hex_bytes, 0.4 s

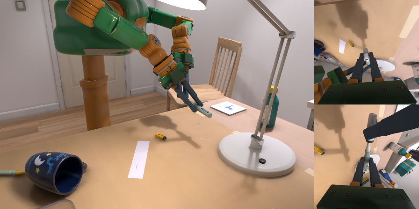R 119 286 695, 62 78 -11, 75 -55 36, 14. L 85 277 776, 1 82 -58, 84 31 45, 16. Camera 381, 0 37 93, 100 0 0

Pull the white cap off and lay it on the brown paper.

7DF80580E800800800FFF8BD802786800800800FFF
